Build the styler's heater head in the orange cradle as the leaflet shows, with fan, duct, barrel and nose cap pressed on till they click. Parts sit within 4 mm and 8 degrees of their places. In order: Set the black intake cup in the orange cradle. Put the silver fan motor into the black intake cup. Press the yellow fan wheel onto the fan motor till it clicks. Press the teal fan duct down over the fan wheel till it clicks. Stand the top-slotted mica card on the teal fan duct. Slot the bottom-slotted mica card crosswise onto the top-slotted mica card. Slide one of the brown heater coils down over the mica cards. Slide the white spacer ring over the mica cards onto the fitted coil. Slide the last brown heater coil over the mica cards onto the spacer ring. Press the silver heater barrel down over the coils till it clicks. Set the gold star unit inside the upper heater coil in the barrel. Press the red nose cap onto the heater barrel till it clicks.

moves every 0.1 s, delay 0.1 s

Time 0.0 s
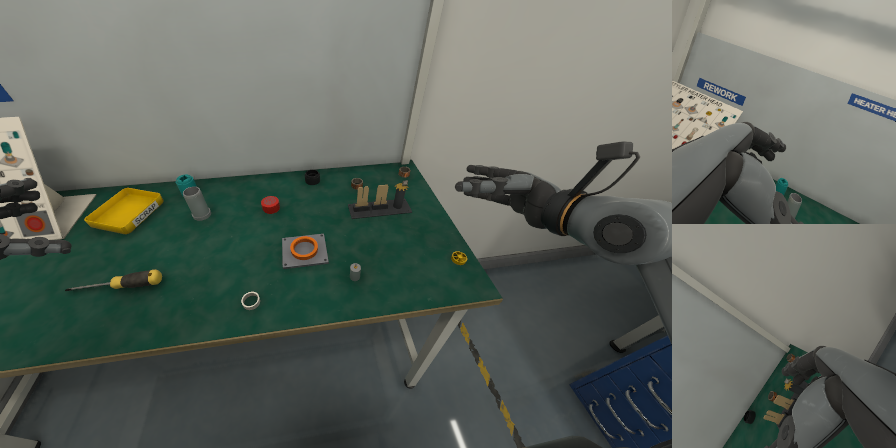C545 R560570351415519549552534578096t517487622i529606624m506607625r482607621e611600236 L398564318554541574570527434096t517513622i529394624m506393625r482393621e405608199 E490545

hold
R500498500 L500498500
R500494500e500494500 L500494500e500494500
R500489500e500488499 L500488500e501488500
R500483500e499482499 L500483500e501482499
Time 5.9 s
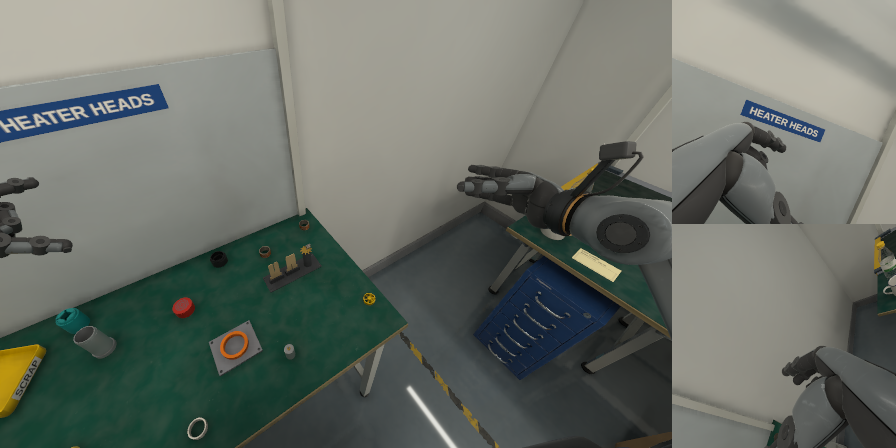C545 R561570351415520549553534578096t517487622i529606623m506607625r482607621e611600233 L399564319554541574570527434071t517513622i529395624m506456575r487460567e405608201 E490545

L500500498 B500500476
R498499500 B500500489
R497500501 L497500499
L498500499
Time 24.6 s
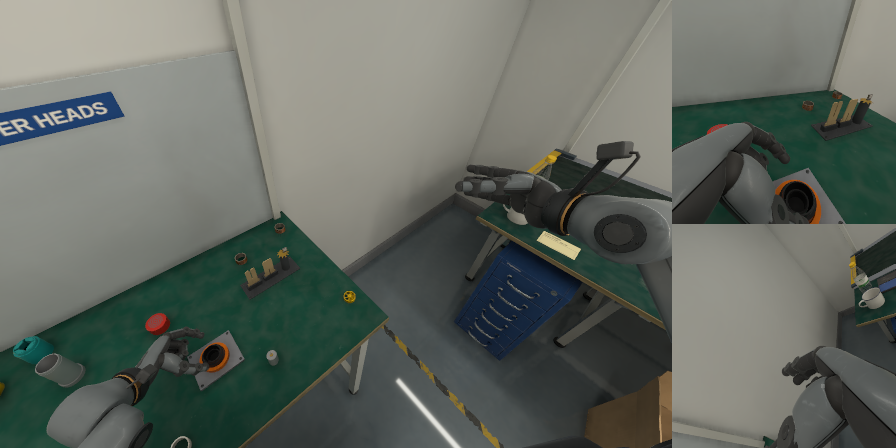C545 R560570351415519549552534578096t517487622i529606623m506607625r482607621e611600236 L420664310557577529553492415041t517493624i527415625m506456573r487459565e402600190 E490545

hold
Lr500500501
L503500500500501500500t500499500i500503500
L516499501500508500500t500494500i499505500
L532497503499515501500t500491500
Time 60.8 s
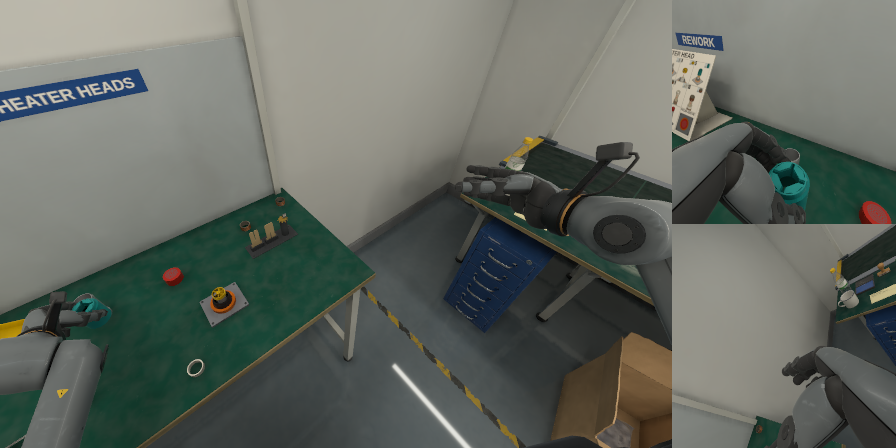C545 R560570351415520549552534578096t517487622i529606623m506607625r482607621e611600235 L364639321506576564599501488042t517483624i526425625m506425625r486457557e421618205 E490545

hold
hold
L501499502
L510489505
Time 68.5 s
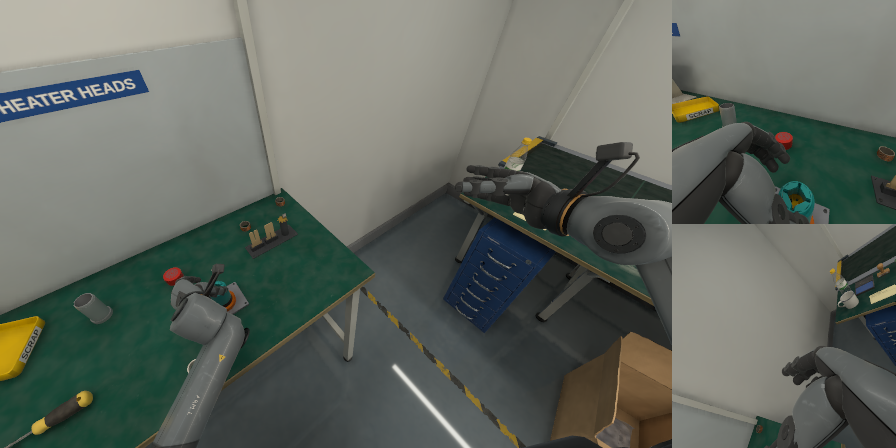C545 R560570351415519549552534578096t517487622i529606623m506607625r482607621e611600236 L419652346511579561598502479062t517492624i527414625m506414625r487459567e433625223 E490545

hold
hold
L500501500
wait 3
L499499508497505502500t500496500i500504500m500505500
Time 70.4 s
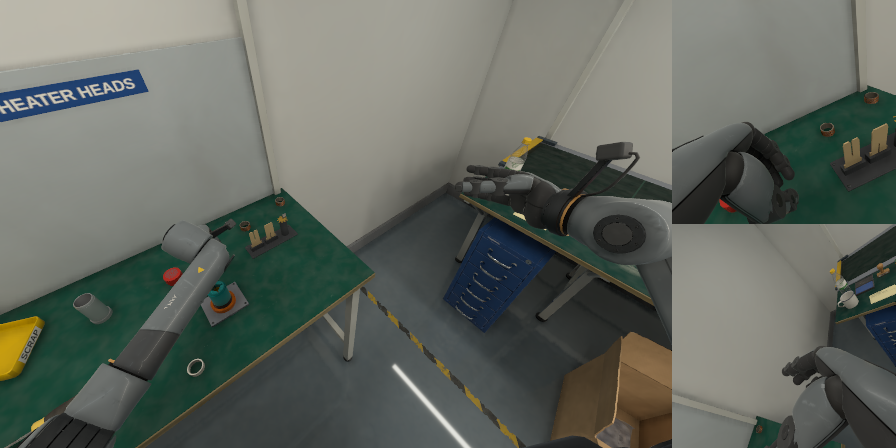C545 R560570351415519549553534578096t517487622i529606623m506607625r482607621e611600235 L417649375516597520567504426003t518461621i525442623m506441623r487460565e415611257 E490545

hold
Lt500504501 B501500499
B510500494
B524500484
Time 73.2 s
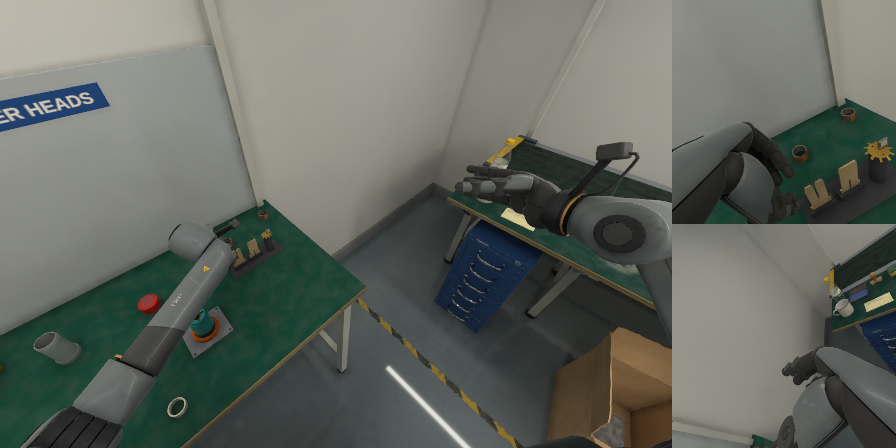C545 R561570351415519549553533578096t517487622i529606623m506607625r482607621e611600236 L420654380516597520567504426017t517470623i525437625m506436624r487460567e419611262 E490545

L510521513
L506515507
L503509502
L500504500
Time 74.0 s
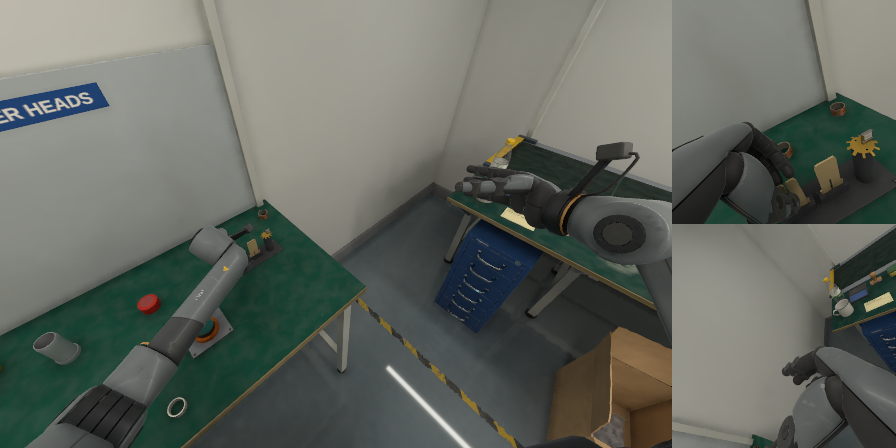C545 R560570351415519549552534578096t517487622i529606623m506607625r482607621e611600235 L423661383516597520567504426017t517470623i525437625m506436624r487460567e423610265 E490545

Lt500496500i500505500m500504500
Lt500496500m500504500
Lt500496500i499505500m500504500
Lt500496500i500505500m500504500
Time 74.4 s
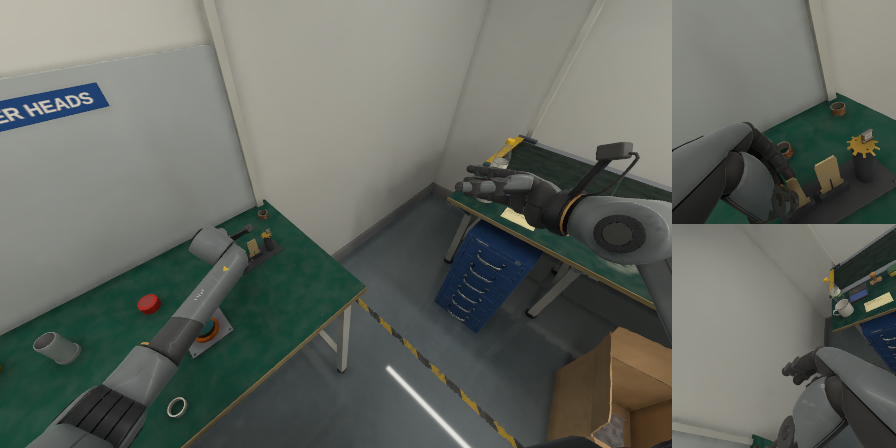C545 R560570351415519549552534578096t517487622i529606623m506607625r482607621e611600236 L423661383516597520567504426008t517466623i524442625m506440624r487460567e423610265 E490545

Li499505500m500504500
Lt500496500i500505500m500505500
Lt500496500m500505500
Lt500500501i500502499m500505500
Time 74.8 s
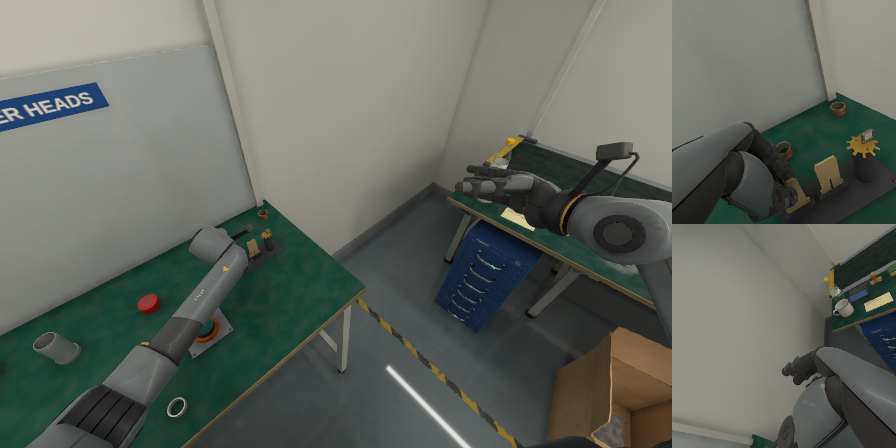C545 R560570351415519549552534578096t517487622i529606623m506607625r482607621e611600236 L423661383516597520567504426000t517463624i524446625m506446625r487460567e423610265 E490545

Lt501494498i500505498m500502499r500500499
Lt502485494i499508496m500504496r500500497
Lt503479491i499510496m500506495
Lt502481492r500500497
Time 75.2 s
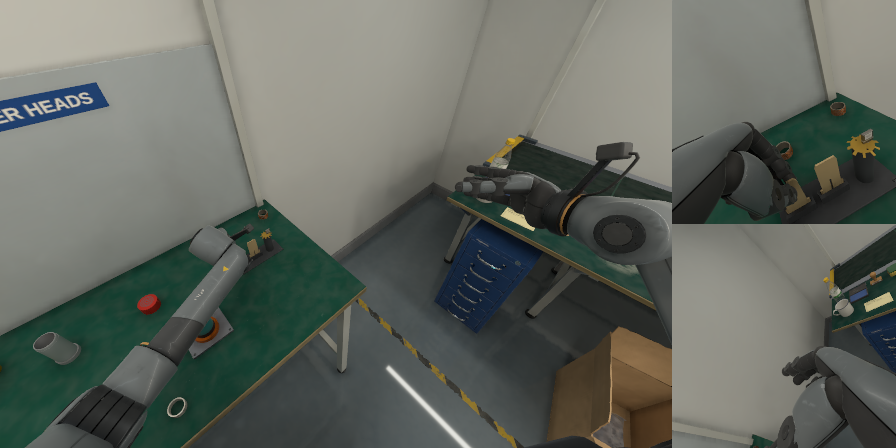C545 R560570351415519549552534578096t517487622i529606623m506607625r482607621e611600235 L423661383516597520567504426000t517461623i524447624m506447623r487460565e423610265 E490545

Li499512496m500508497r500500497
Lr500500497
Li499512495r500500497
hold
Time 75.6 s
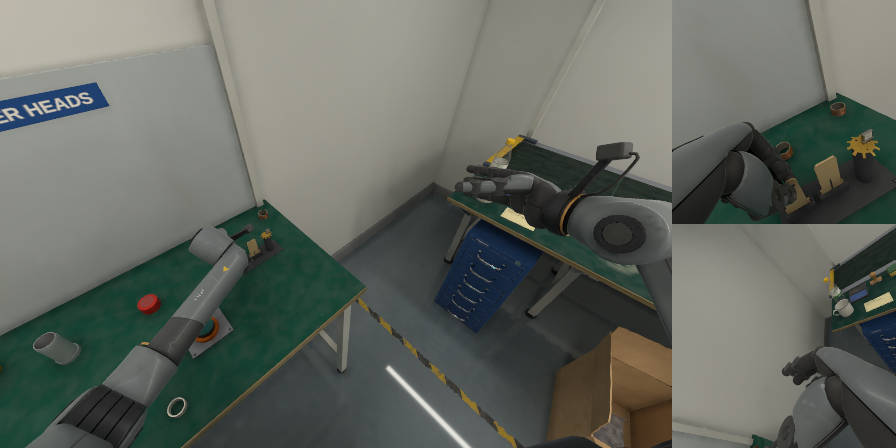C545 R560570351415519549552534578096t517487622i529606623m506607625r482607621e611600236 L423661383516597520567504426000t517461623i524448625m506448624r487460561e423610265 E490545

L500499500t503481492r500500497
L500492500
L499484498
L493479488500499500500m500506496r500499499
L486479475500498500500
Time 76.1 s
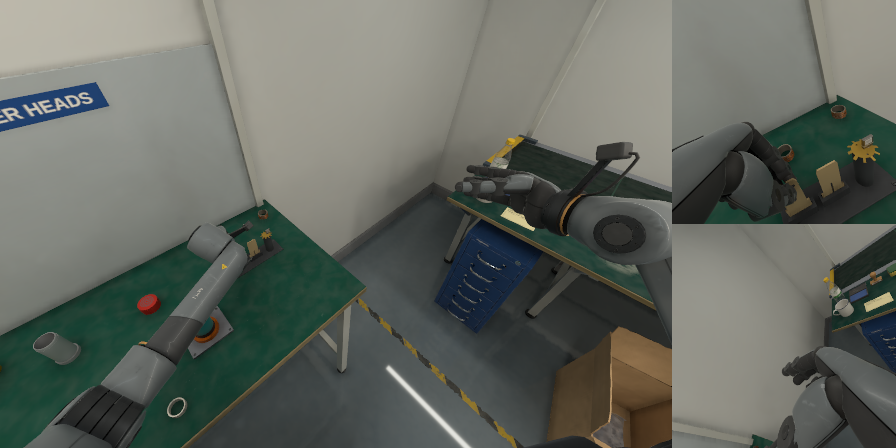C545 R560570351415519549552534578096t517487622i529606623m506607625r482607621e611600235 L422656382516597520567504426000t517461623i524448625m506448624r487460558e421611263 E490545

L478482463500497500500
L472485454500497500500r500499499e477508458
L470487450500497500500e477506454
L471488452500496500500e481503455
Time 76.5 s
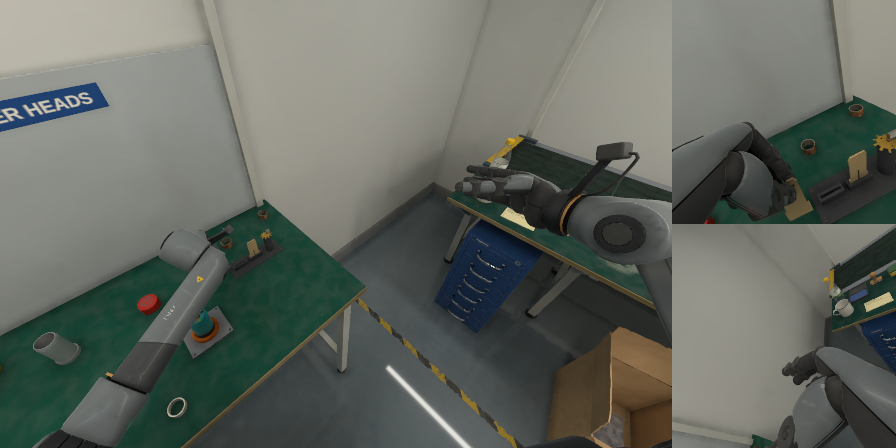C545 R560570351415519549552534578096t517487622i529606623m506607625r482607621e611600236 L413649366515596522571505429000t517461623i524448625m506447623r487459557e412614245 E490545

L477491461
L483493472499498500500
L491497485
L497499495
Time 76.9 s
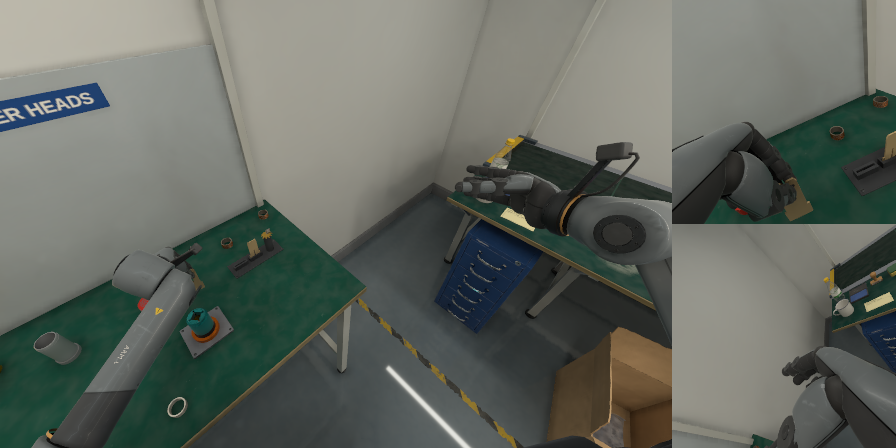C545 R560570351415519549552534578096t517487622i529606623m506607625r482607621e611600236 L404645351514596522573505432000t517461623i524448625m506447623r487458557e408615234 E490545

hold
hold
B499500499
B493500489
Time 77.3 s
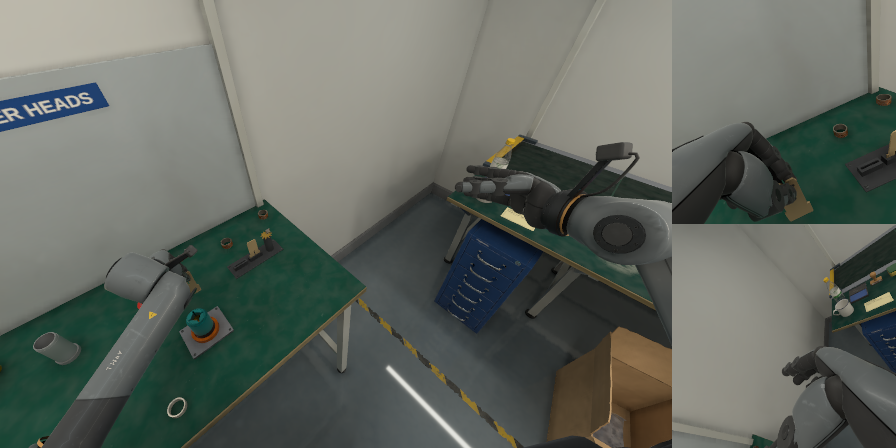C545 R560570351415519549552534578096t517487622i529606623m506607625r482607621e611600235 L403645350514597522573504432000t517461623i524448625m506447623r487458557e408615233 E490545

L500500500 B483500471
R501499497 L501499499 B474501450
R504498494 L503497497 B470502437
B472502440
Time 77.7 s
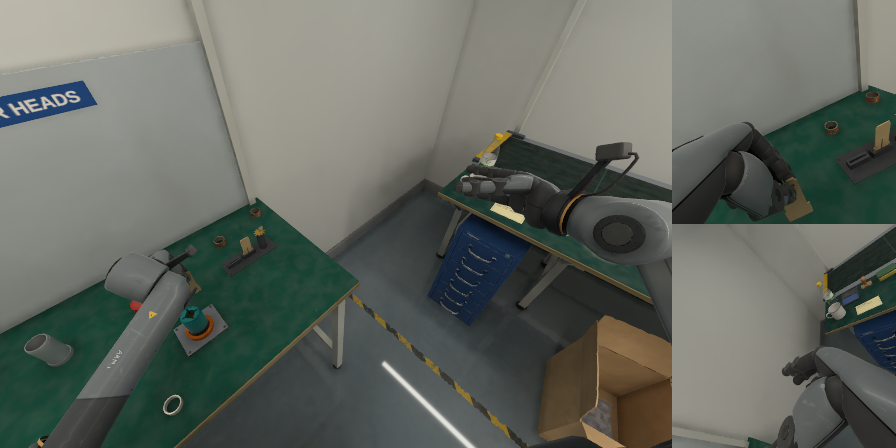C545 R561570351415520549553534578096t517487622i529606623m506607625r482607621e612600231 L404646350515597521573504432000t517461623i524448625m506447623r487458557e409615233 E490545

B480502457
B492501478
R494501506 L496504504
R494502507 L496503503
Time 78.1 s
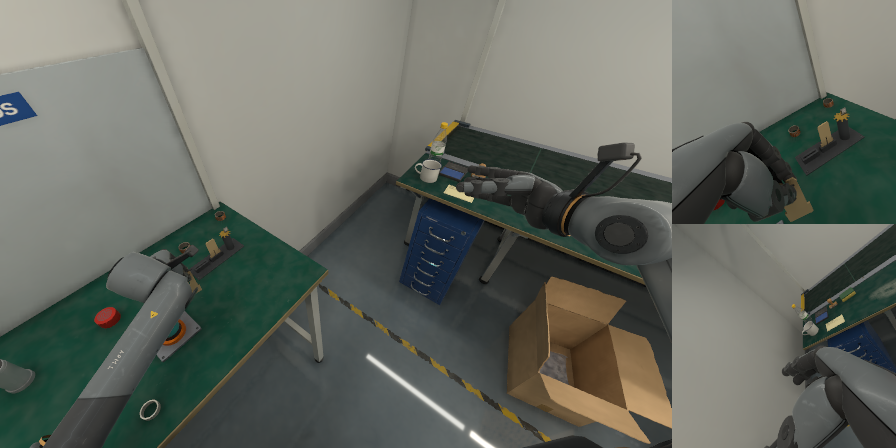C545 R561570351415519549552533578096t517487622i529606623m506607625r482607621e610600237 L404645351514597522573505432000t517461623i524448625m506447623r487458557e407615235 E490545

hold
L501498497
hold
hold
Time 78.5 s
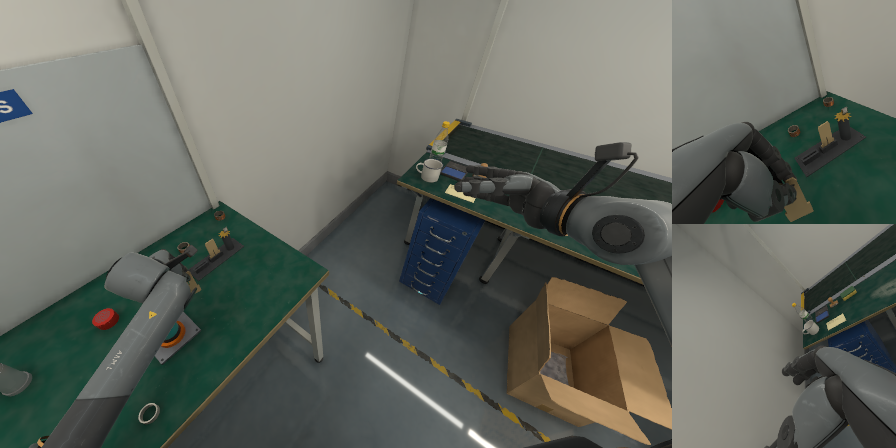C545 R560570351415519549552534578096t517487622i529606623m506607625r482607621e611600236 L403645350514597522573504432000t517461623i524448625m506447623r487458557e408615233 E490545

hold
hold
hold
L495488491
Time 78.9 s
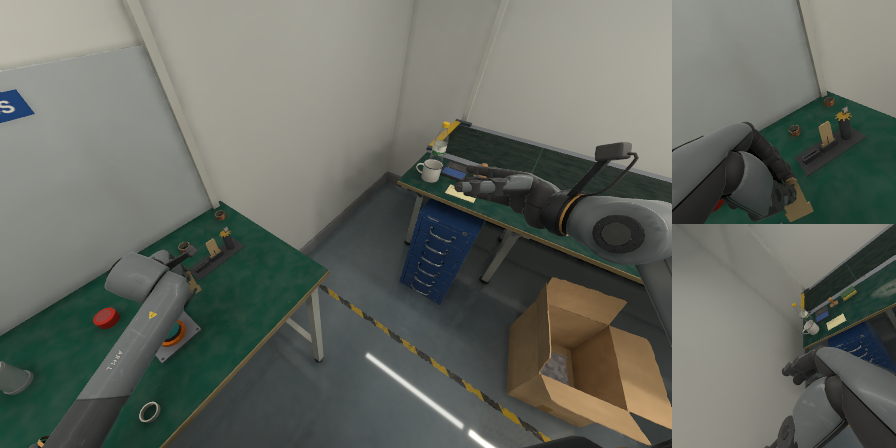C545 R560570351415520549553534578096t517487622i529606623m506607625r482607621e611600235 L404645350514597521573504432000t517461623i524448625m506447623r487458557e408615233 E490545

L488476482500499500500
L482467475500498500500
L478464471500498500500
L476467465500498500500i499512495m500506497r500499500
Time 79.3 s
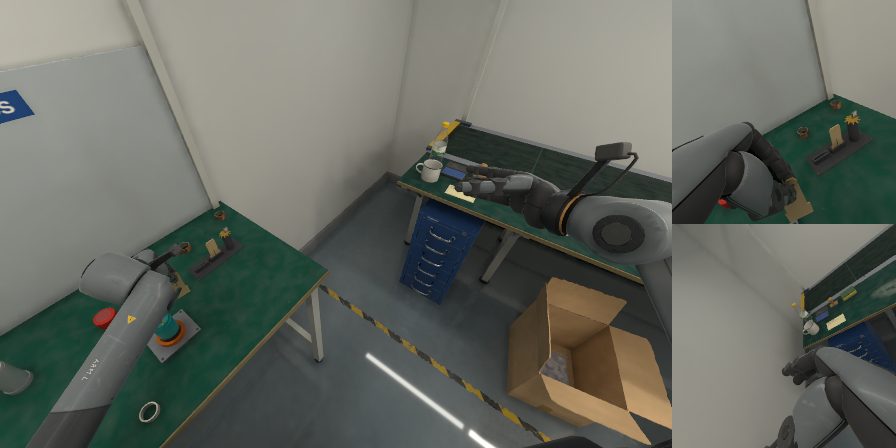C545 R560570351415519549552534578096t517487622i529606623m506607625r482607621e611600236 L398634342514597522575505434000t517461623i524448625m506447623r487458557e404613226 E490545

L475476460500497500500
L477498459499497500500
L481518461499497500500e505495457
L486526469
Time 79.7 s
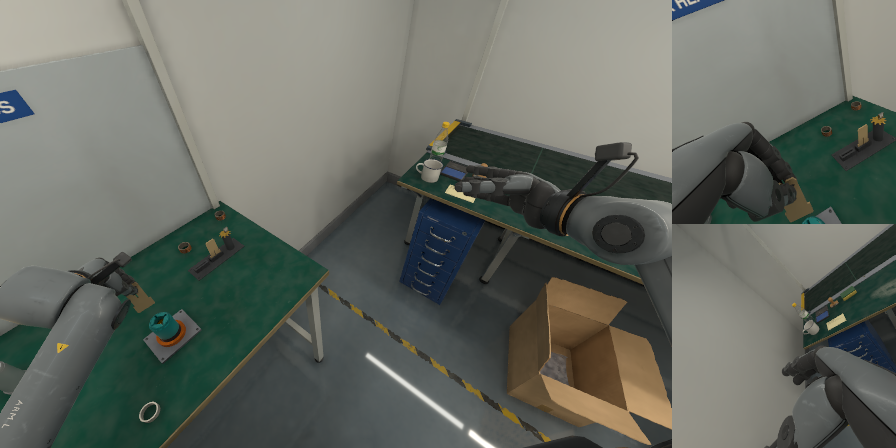C545 R560570351415519549552534578096t517487622i529606623m506607625r482607621e611600236 L388629325513597522577504437000t517460623i524448625m506447623r486457557e404610209 E490545

L491523479500498500500
L496513490
L499504497
L500501500
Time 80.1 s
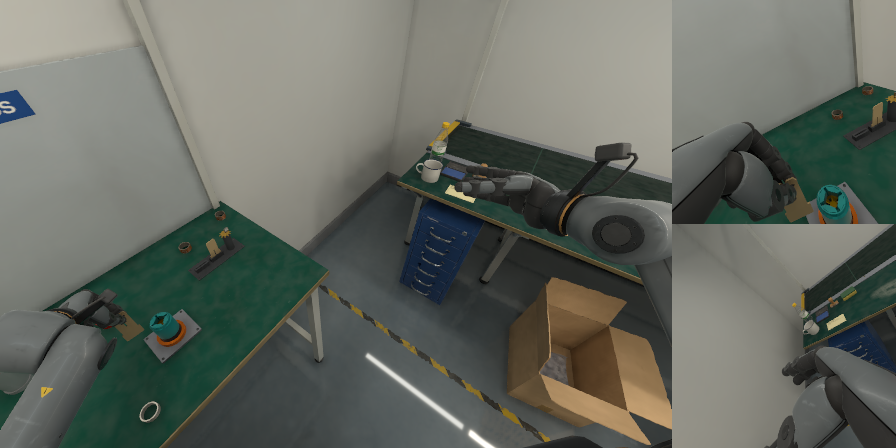C545 R560570351415519549552534578096t517487622i529606623m506607625r482607621e611600236 L385637317512597523579505439000t517460623i524448625m506447623r486457557e406610202 E490545

hold
L501500502
L507501510502500501500
L514502518504499502500
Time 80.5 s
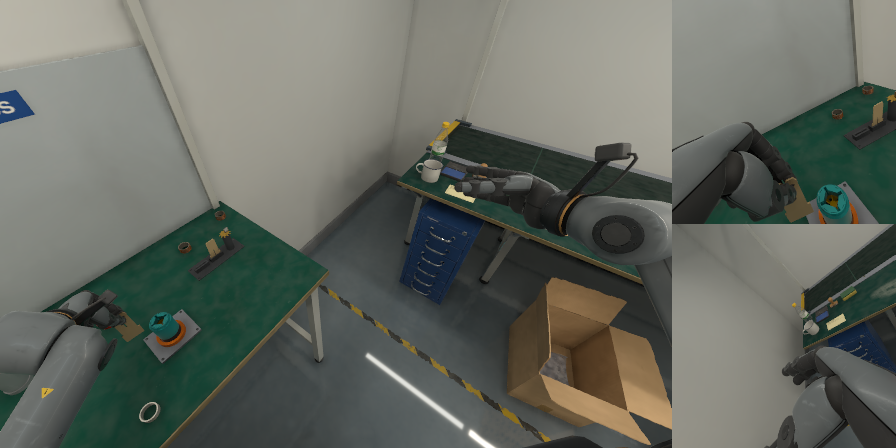C545 R560570351415519549552534578096t517487622i529606623m506607625r482607621e611600236 L385637318512597523579505439000t517460623i524448625m506447623r486457557e407611204 E490545

L517502522505498502500
L516502520504499502500
L510503512503500501500
L504504504
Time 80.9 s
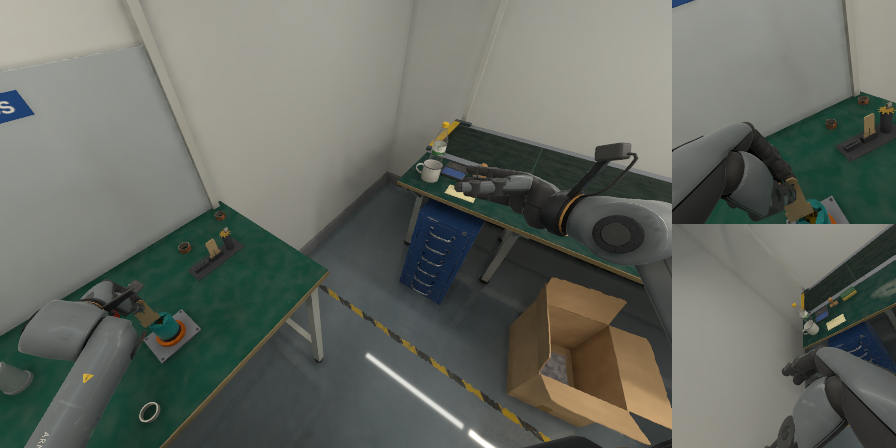C545 R560571351415519549553534578096t517487622i529606623m506607625r482607621e611600235 L391638327509595529579511440000t517460623i524448625m506447623r486457557e410614209 E490545

L500503500
hold
hold
hold
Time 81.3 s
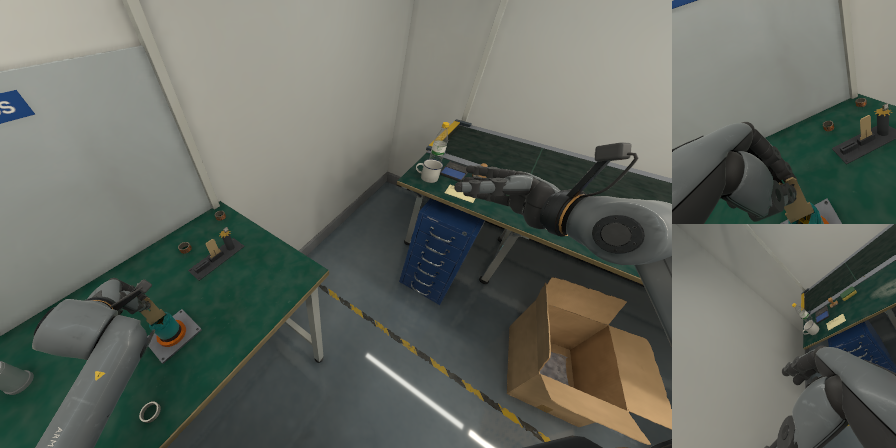C545 R560570351415519549553534578096t517487622i529606623m506607625r482607621e611600236 L392639327509595530579511440000t517460623i524448625m506447624r486457557e410614209 E490545

L500501500500499500500
L500503500
L501505500500499500500
L501506499500498501500
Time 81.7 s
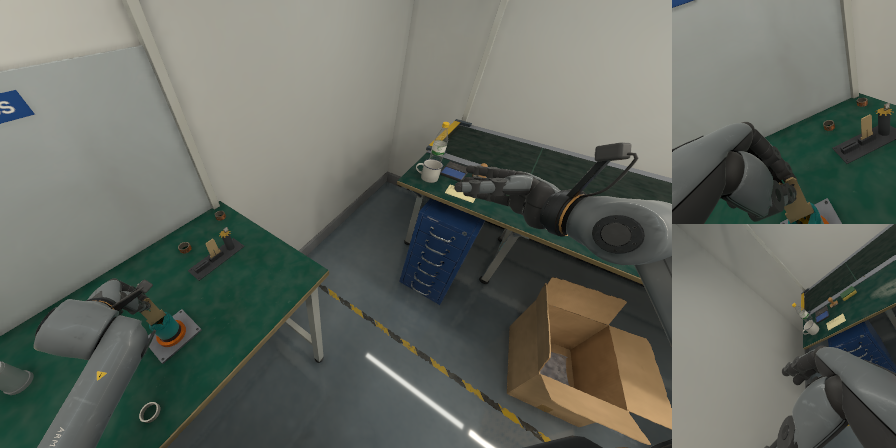C545 R560570351415519549552534578096t517487622i529606623m506607625r482607621e611600236 L392640327509595530580511441000t517460623i524448625m506447624r486457557e411615209 E490545

L500506499m500505498
L500500500500500500500
hold
hold
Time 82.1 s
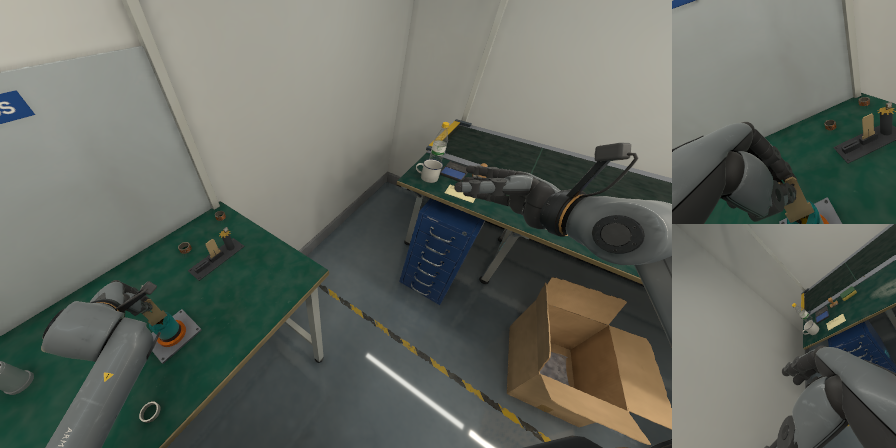C545 R560570351415519549552534578096t517487622i529606623m506607625r482607621e610600236 L392640327508595530580512442000t517460623i524448625m506447624r486457557e411615209 E490545

L499500500
hold
hold
hold
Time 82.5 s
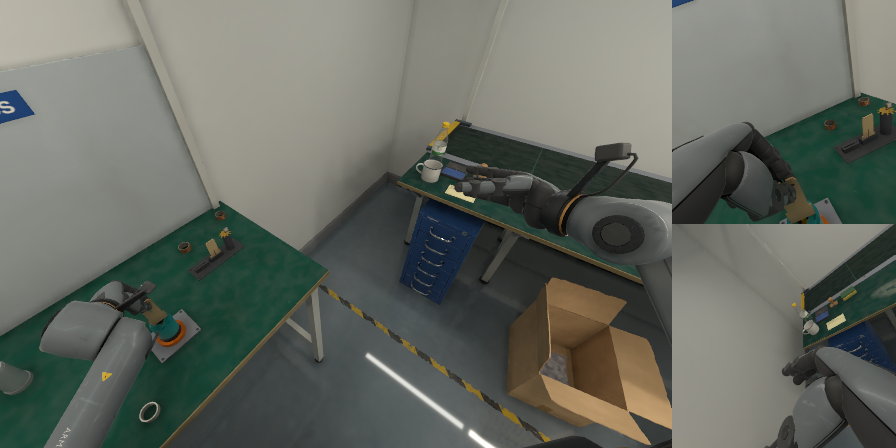C545 R560570351415519549552534578096t517487622i529606623m506607625r482607621e611600236 L392640327508595530580512442000t517460623i524448625m506447624r486457557e411615209 E490545

L499499500500499500500
L498498500500497501500
L499500500
L500503499
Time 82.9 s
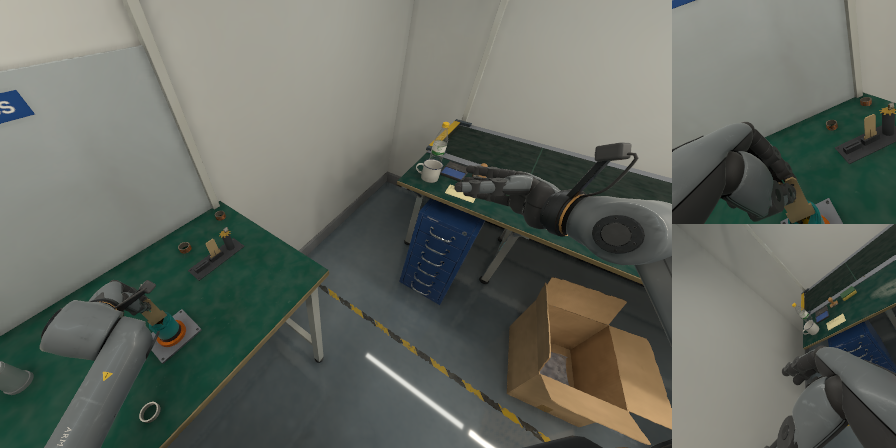C545 R560570351415519549553534578096t517487622i529606623m506607625r482607621e611600236 L392640327506595530582513444000t517460623i524448625m506446624r486457557e412616210 E490545

L500505499
L500506500
L500500500
hold
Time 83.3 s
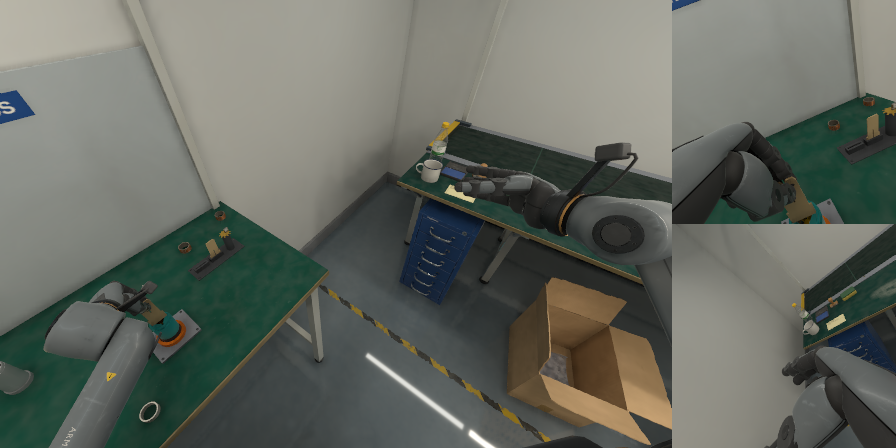C545 R560570351415519549552533578096t517487622i529606623m506607625r482607621e611600236 L391641327506595531582513444000t517460622i524448625m506446624r486457557e412616210 E490545

hold
hold
Li499513494m500507496
hold
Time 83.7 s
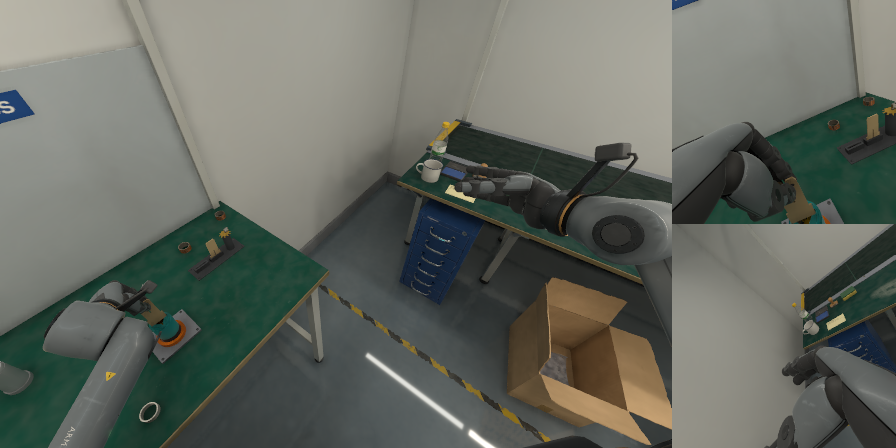C545 R560570351415519549552534578096t517487622i529606623m506607625r482607621e611600236 L391640327506595530582513444000t517460622i524448625m506446624r486457557e412616209 E490545

hold
L500498500500499501500
L501497500500498502500
L501500500
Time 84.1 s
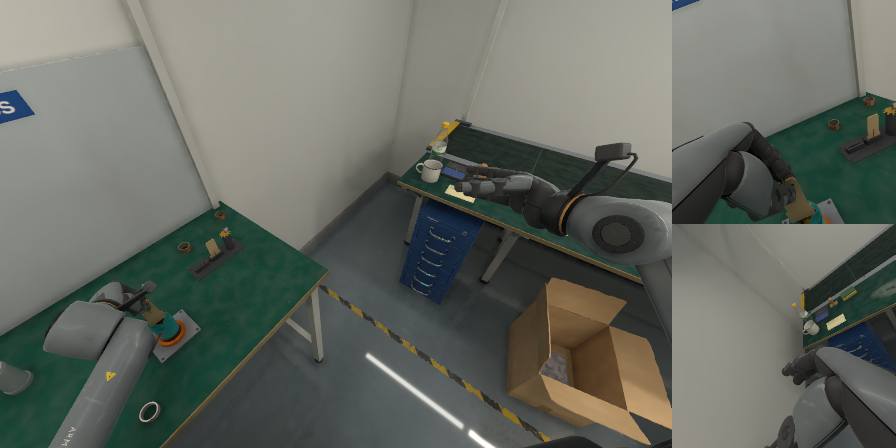C545 R560570351415519549553534578096t517487622i529606623m506607625r482607621e611600236 L392640327505595530582513445000t517460622i524448625m506447624r486457557e413616210 E490545

L501504500
L500506500
L500506500
L500500500 B500500500
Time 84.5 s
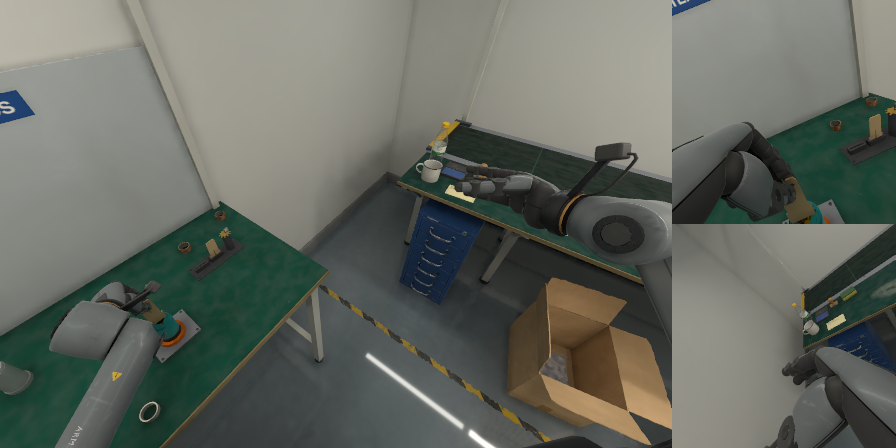C545 R560570351415519549552534578096t517487622i529606623m506607625r482607621e611600236 L391641327504595531583515445000t517460622i524448625m506446624r486457557e413616210 E490545

hold
hold
hold
hold
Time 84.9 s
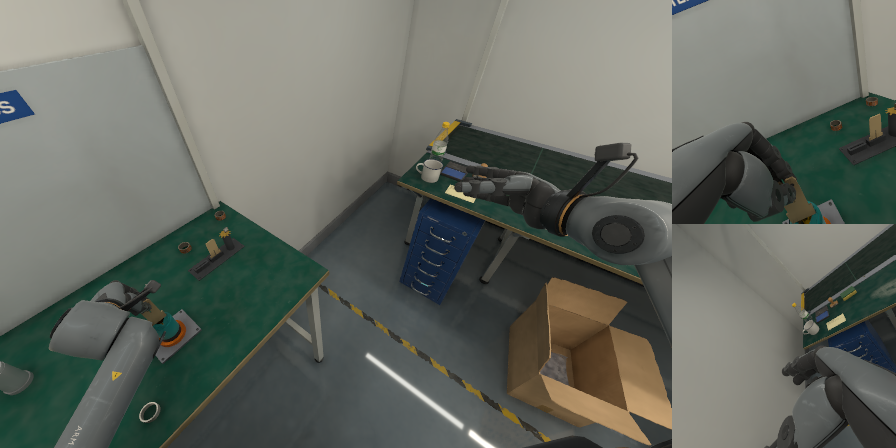C545 R560570351415519549553534578096t517487622i529606623m506607625r482607621e611600235 L392640327504595531583514445000t516460622i524448625m506446624r486457557e413616210 E490545

hold
L500500500
L501498501500500501500
L502498502t504483493m500507497
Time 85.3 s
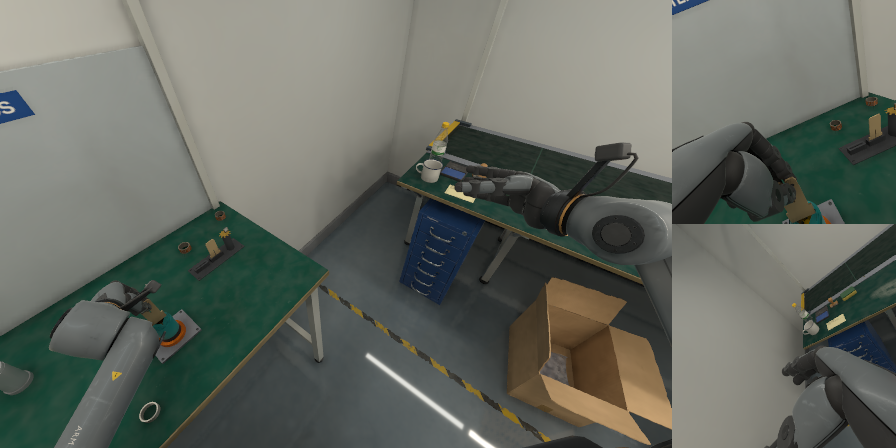C545 R560570351415519549552534578096t517487622i529606623m506607625r482607621e611600236 L392640327504595530583514445000t517460622i524448625m506446624r486457557e413616210 E490545

L501501501
L500504500
L500505500
L500507500499500500500
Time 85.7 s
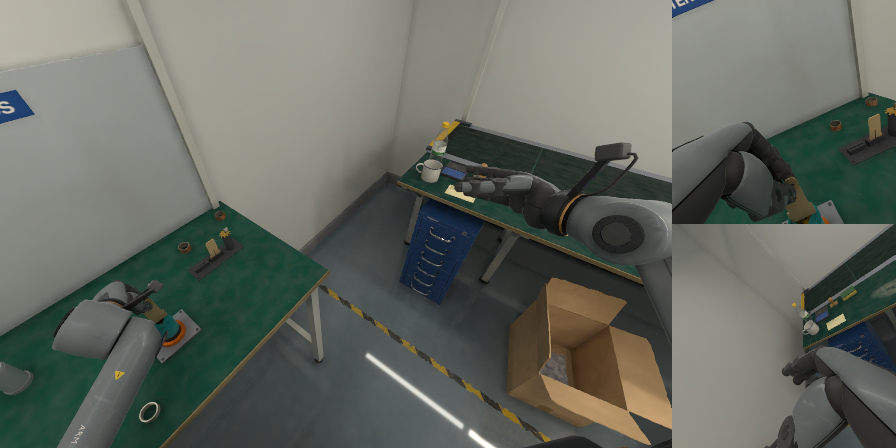C545 R560570351415519549552534578096t517487622i529606623m506607625r482607621e611600236 L392641328503595531582515445000t517460623i524448625m506446624r486457557e413616210 E490545

L500499500
L500498500500500500500
hold
hold
